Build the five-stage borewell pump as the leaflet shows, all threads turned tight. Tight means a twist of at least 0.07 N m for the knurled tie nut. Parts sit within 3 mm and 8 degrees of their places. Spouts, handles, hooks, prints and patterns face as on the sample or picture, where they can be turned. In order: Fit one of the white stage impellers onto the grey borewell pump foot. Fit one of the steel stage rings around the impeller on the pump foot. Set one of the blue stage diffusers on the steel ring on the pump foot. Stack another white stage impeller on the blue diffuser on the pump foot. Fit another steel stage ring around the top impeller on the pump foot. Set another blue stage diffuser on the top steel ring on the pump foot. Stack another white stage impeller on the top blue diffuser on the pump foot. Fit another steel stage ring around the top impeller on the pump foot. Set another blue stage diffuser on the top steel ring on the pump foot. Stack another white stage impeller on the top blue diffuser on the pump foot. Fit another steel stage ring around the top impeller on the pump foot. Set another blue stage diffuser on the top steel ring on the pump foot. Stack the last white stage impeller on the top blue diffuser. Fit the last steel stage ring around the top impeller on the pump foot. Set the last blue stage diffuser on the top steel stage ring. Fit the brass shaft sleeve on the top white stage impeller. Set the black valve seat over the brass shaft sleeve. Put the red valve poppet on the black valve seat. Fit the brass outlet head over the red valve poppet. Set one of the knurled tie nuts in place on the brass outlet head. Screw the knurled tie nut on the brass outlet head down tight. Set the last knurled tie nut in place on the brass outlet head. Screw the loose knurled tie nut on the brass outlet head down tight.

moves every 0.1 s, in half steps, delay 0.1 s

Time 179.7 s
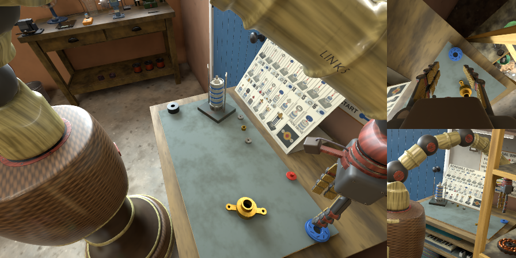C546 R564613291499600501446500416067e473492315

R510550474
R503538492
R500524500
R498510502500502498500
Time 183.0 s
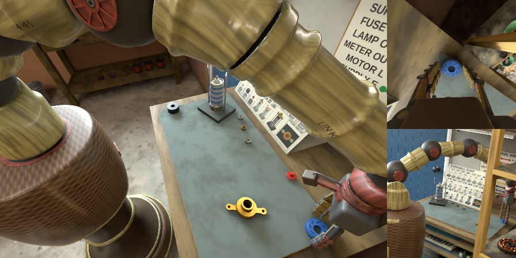C546 R567630287500600500443500418065e479506310

hold
hold
R496494501
R496482501
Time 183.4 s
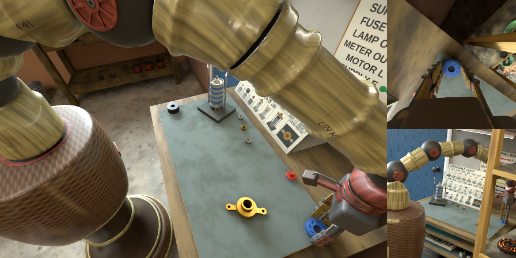C546 R567630287500600500443500418052e479506310

R494466503
R488442518500496500500
R481428537500494500500
R472422561500494500500
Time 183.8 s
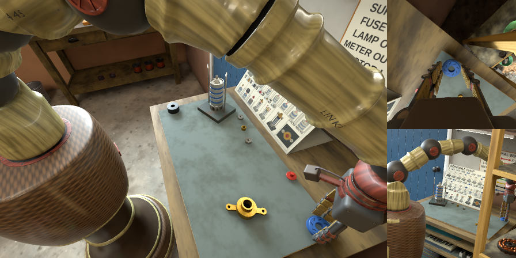C546 R566625288500600500444500417052e477501311

R465426576500494500500
R460432585500494502500
R458436589500492502500
R457444591500492502500
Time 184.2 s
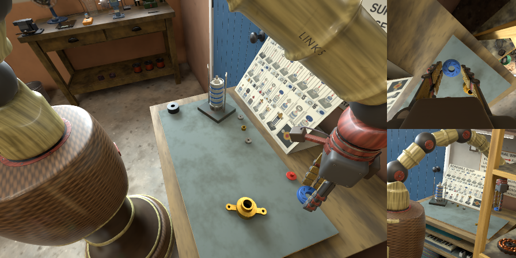C546 R561611300501600500448500415052e470485320

R457446593500492502500
R457448595502492502500
R455450595502492502500
R455452595502492502500
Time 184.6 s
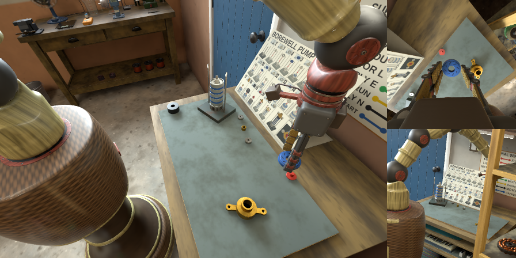C546 R551599322501600499453500412052e461473330

R456454597500490502500
R456456599500490502500
R454458600502492502500
R454460600502492500500
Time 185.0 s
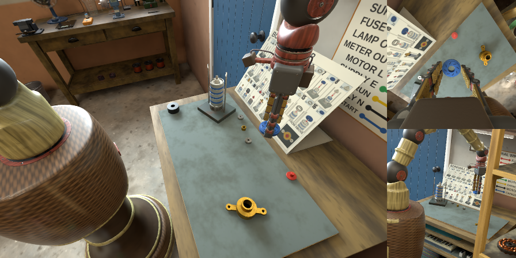C546 R543589342500600499459499409052e452464340

R454462600502490500500
R454462600500490502500
R454464600500492502500
R454468602502492502500
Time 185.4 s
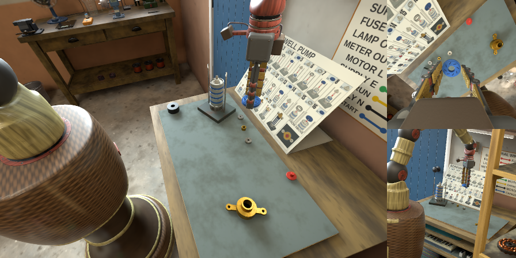C546 R533582363500600499466500406052e444457348

R454470602502492500500
R452472602502492500500
R452476602502492502500
R454484598502492502500
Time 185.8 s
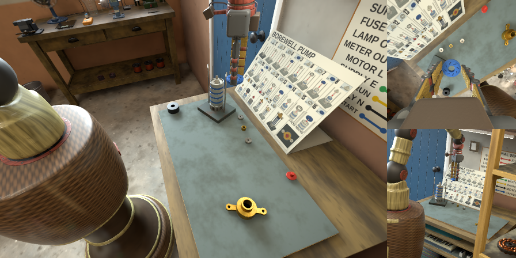C546 R524576384501600499471500404052e436453356

R459492593500494500500
R465504578500496500500
R472518561502496502500
R485534533
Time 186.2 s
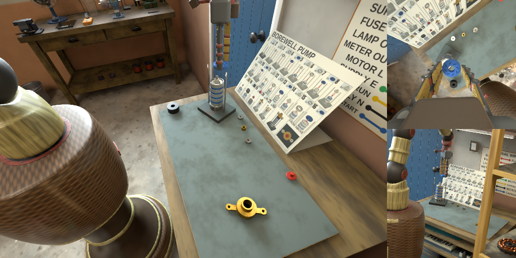C546 R516575404500600499475499403052e433453364

R494542511502498500500
R498536498
R500524498
R497510496
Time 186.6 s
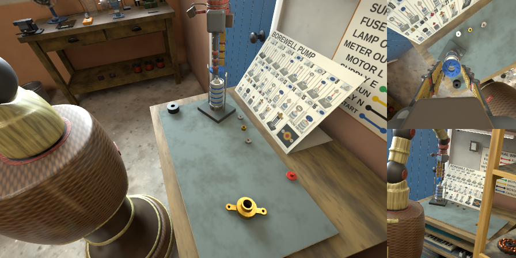C546 R514583409500600500477500403052e435456367

hold
hold
hold
hold
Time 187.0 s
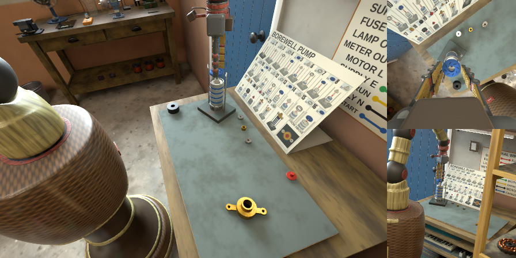C546 R514585408500600500477500403052e435456367

hold
R500498498
R501498496
hold
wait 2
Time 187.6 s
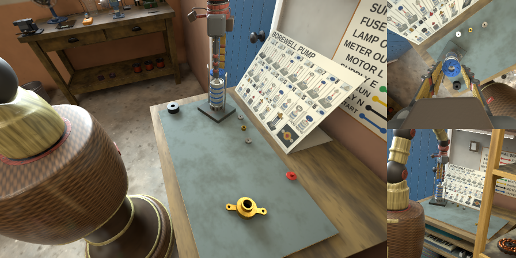C546 R514585408500600500477500403052e436457367

R498506498500502500500
R498518498
R498530498500502500500
R500534500
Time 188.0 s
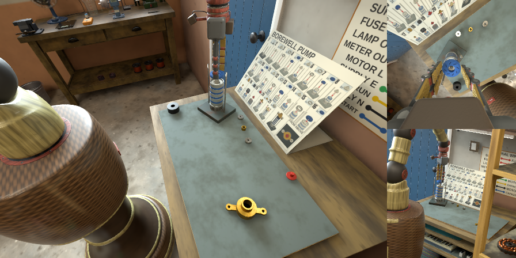C546 R514588408500600500476500403052e436457368

R500528498
R498518498
R498506498
hold
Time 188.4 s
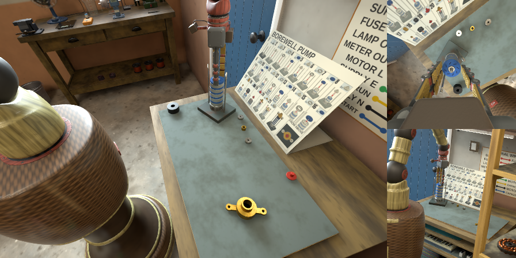C546 R514593408500600500476500403052e439460369

hold
R498500498500500500513
hold
hold
hold
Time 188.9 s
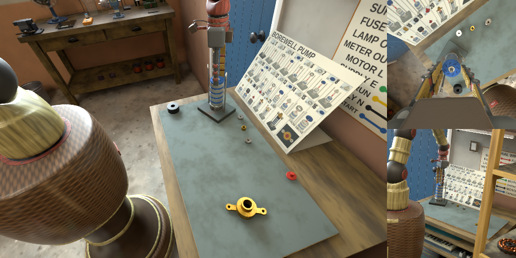C546 R514593408500600500476500403052e439460369

hold
hold
hold
hold
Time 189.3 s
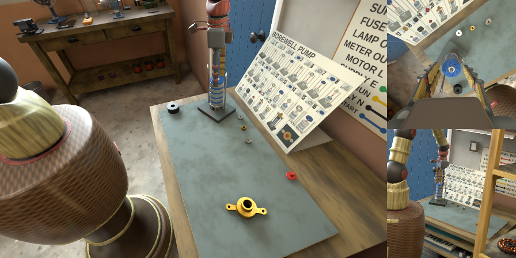C546 R514594408500600500476500403065e439460369

R500486498
R499472496500502500500
R506456489500506500500
R513452478500508500500
R527468462500510500500
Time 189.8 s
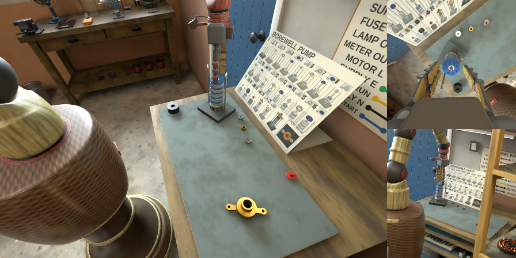C546 R515589408500600500474500403065e437458368

R537494448500514500500
R547524436500518500500
R553544432500520500500
R551560432500520500500
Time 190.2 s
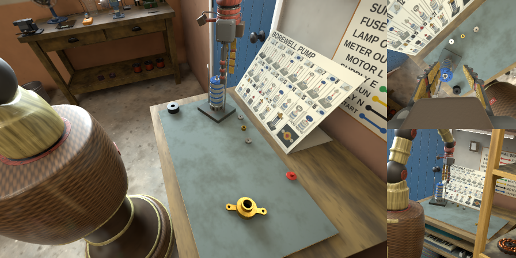C546 R522587398500600500464500407065e441459363

R547568436500520500500
R540574442500520498500
R535578448500520498500
R529578461500518498500
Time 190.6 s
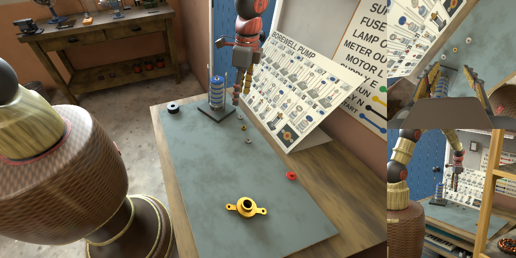C546 R532600386499600500452500412065e452468360

R522576472500516498500
R512566484498510498500
R503552492498506498500
R498534498
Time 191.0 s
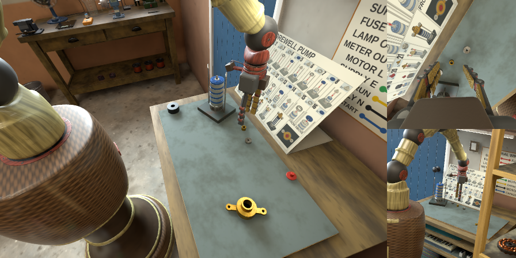C546 R538617378499600501442500419065e461478358

R496520501
R498508502
Re511504506
hold
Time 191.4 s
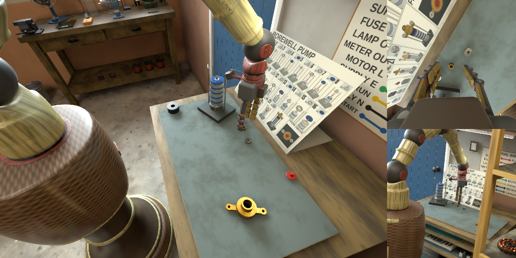C546 R538624377499600500440499420065e463482359

hold
R496510501500500498466
R496522499
R496528499
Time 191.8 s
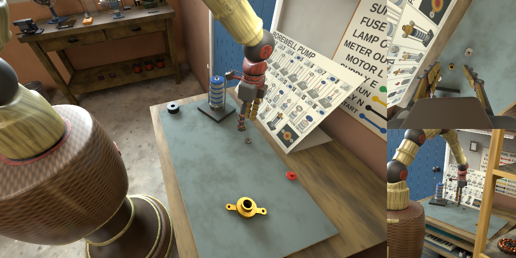C546 R538624378500600500440500420065e464482359

R500522500
R498512500
R498502500
hold
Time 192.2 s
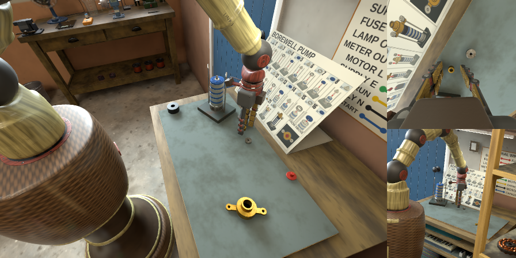C546 R538631377500600500440500420046e466485359

hold
hold
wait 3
R496494503
hold
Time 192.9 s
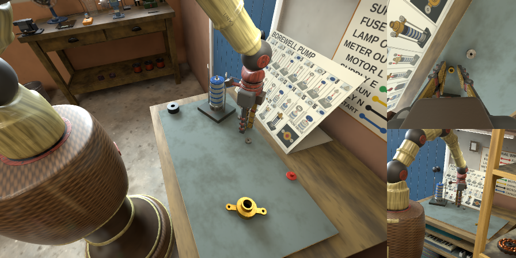C546 R538631377500600500440500420031e466485359

hold
hold
R496496501500500500480
hold
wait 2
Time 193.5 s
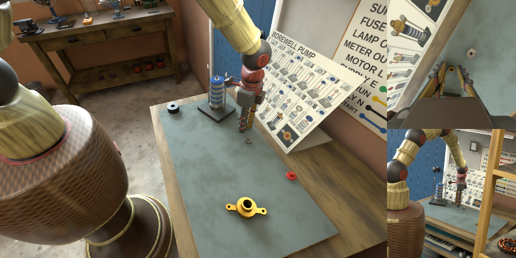C546 R538630378500600500440500420031e466485360

hold
hold
hold
hold
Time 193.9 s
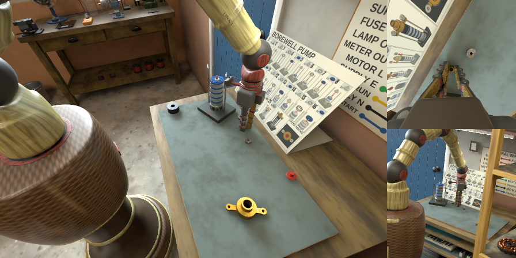C546 R538630378500600500440500420016e466485360

hold
hold
R498490500
R498478500
R498454500
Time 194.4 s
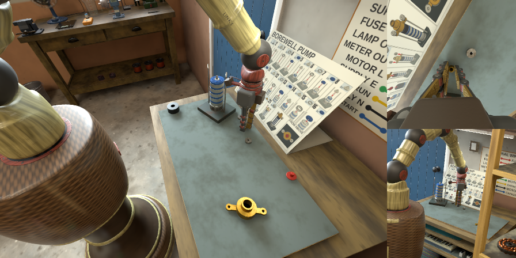C546 R538630378500600500440500420016e466485360

R496430499
R494408499
R494396501
R493388505500494502500
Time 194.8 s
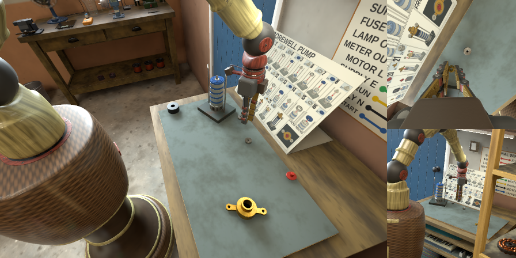C546 R538617378501600500440500420016e460477358

R490388512500488502500
R481392521500484502500
R472396532500480500500
R462404546500480500500
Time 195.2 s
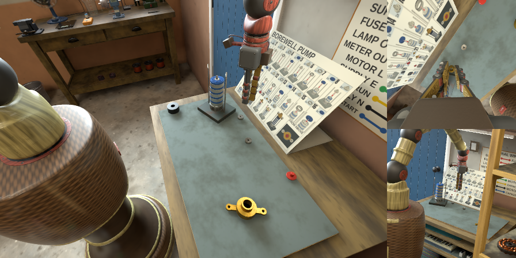C546 R536595380501600500446500416016e451465357

R452416558498480502500
R443432569498478502500
R439452578500478502500
R439478578500480502500
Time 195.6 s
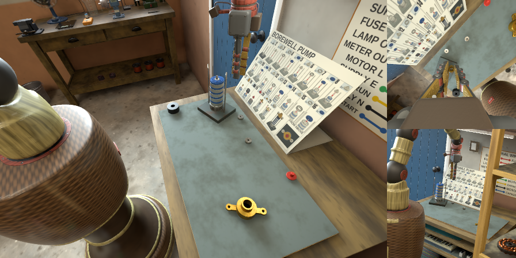C546 R527577391501600500460500408016e440456360

R444504571500484502500
R454528555502486502500
R471540535502488500500
R486540516502492500500
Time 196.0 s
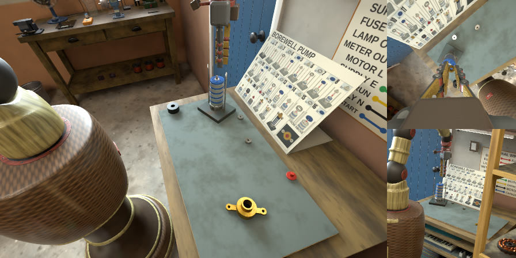C546 R516578406500600499472499404016e434454365

R494530503
R498516498
R499504496
hold
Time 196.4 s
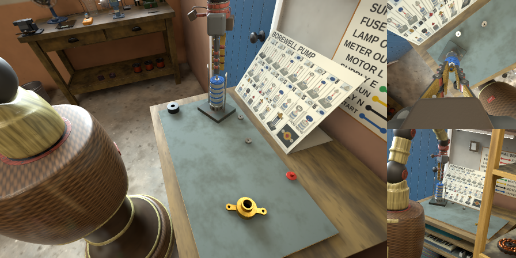C546 R514584409500600500475500403016e436456367

hold
hold
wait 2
R499498496
hold
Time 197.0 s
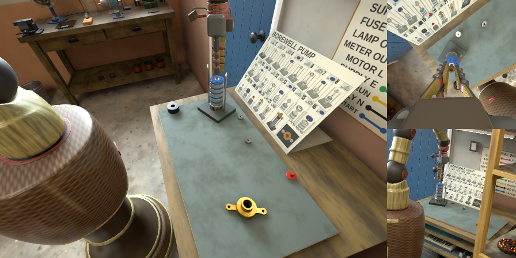C546 R514585408500600500475500403016e436456367

hold
hold
R498508498
R496520499
R496526499
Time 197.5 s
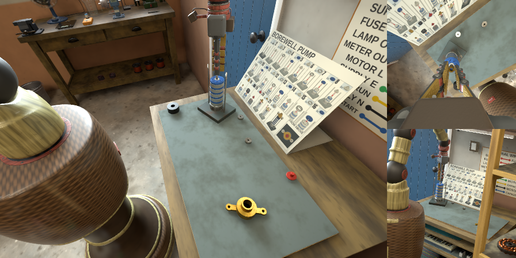C546 R514586408500600500475500403016e436457367

R498522498
R498512498
hold
hold
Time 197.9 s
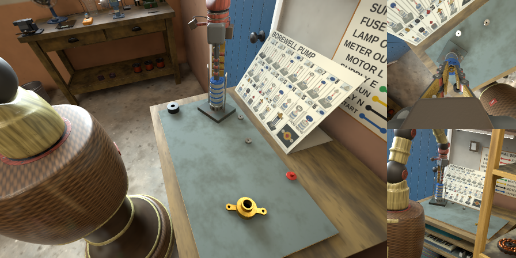C546 R514590408500600500475500403016e438459368

R500500498500500500513
hold
hold
hold
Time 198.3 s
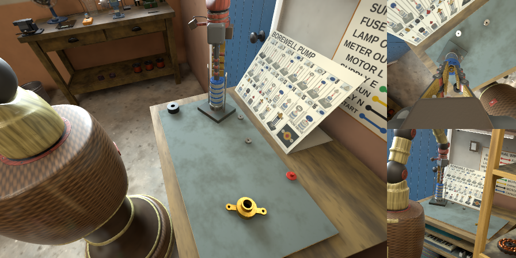C546 R514590408500600500475500403016e438459368

R498496498
hold
hold
hold
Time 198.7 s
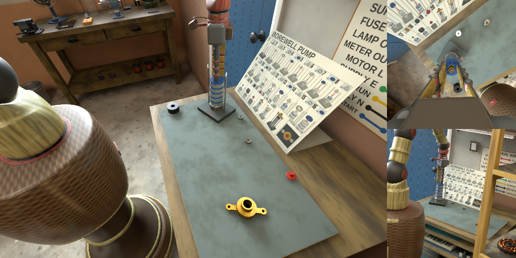C546 R514591408500600500475500403029e438459368

hold
R500484498500500500538
R498466498
R496440499
